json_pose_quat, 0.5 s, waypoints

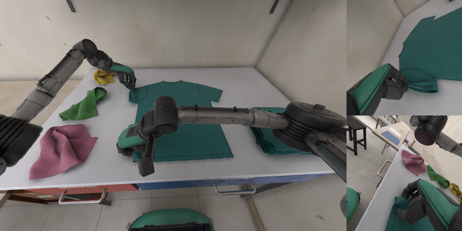R 351 106 836, 1 0 -100, 18 98 0, 37, tips 15 21 124, 21 72 125, 4 73 125, -12 70 122, -28 73 109. L 689 187 868, 0 -1 -100, -61 79 -1, 0, tips 15 -47 122, 20 -59 126, 4 -56 125, -12 -52 122, -28 -53 109. Base. Head -3 36. Camera 180 -5 1213, 67 -4 -74, -5 -100 1
{"right": {"position": [0.351, 0.106, 0.836], "rotation": [0.003, 0.089, 0.996, 0.001], "gripper": 0.037, "thumb": [0.015, 0.021, 0.124], "index": [0.021, 0.072, 0.125], "middle": [0.004, 0.073, 0.125], "ring": [-0.012, 0.070, 0.122], "little": [-0.028, 0.073, 0.109]}, "left": {"position": [0.689, 0.187, 0.868], "rotation": [0.004, 0.324, -0.946, 0.004], "gripper": 0.000, "thumb": [0.015, -0.047, 0.122], "index": [0.020, -0.059, 0.126], "middle": [0.004, -0.056, 0.125], "ring": [-0.012, -0.052, 0.122], "little": [-0.028, -0.053, 0.109]}, "base": [0.000, 0.000, 0.000], "head": [-0.052, 0.621]}

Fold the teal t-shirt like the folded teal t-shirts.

{"right": {"position": [0.351, 0.106, 0.833], "rotation": [0.003, 0.089, 0.996, 0.003], "gripper": 0.012, "thumb": [0.016, 0.038, 0.121], "index": [0.021, 0.063, 0.124], "middle": [0.004, 0.067, 0.124], "ring": [-0.012, 0.064, 0.122], "little": [-0.028, 0.066, 0.109]}, "left": {"position": [0.690, 0.187, 0.868], "thumb": [0.019, -0.069, 0.110], "index": [0.020, -0.040, 0.118], "middle": [0.004, -0.049, 0.121]}}
